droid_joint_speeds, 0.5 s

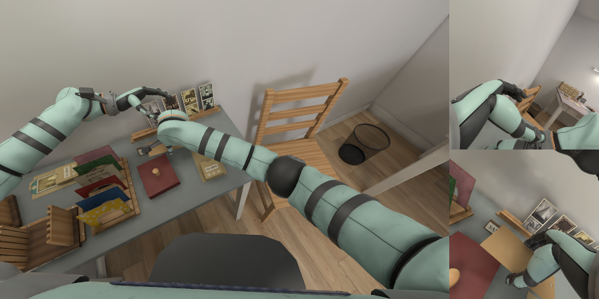R joints 61 -8 -55 65 45 -80 74, 457 215 67, -9 12 -99, 90 44 -3, 47, tips 13 8 105, 18 70 106, 4 65 105. L joints 30 60 -25 93 150 -56 20, 487 201 222, -28 -92 -27, -96 29 0, 67, tips 12 1 105, 18 -78 106, 4 -79 105. Torso joints 288. Base. Head 2 52. Camera 109 5 583, 55 2 -84, 4 -100 0

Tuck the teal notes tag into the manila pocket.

[-0.27, 0.35, 0.01, 0.58, -0.07, 0.28, 0.19, 0.60, 0.000, 0.000, 0.000, 0.000, 0.000, 0.000, 0.000, 0.000, 0.000, 0.00, 0.00, 0.00, 0.00, 0.00, 0.00, 0.00, 0.17, 0.000, 0.000, 0.000, 0.000, 0.000, 0.000, 0.000, 0.000, 0.000, 0.001, 0.000, 0.000, 0.000, 0.00, 0.00]
